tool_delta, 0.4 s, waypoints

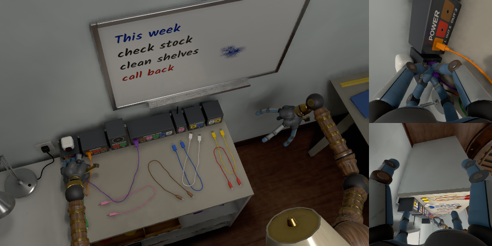R 531 1660 869, -50 87 -6, -52 -35 -77, 195, tips 0 -110 179, 109 0 179, 0 109 179, -109 0 179. L -474 1695 690, -23 56 80, 91 41 -3, 5, tips 0 17 177, 6 4 172, -1 -7 171, -16 -10 176. Base. Camera 1755, 4 88 47, 100 -4 0

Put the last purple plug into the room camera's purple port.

R500500500t500500500m500500500r500500500 L502499508500500500496t500482489i484496488m501516489r527510483 B500500500
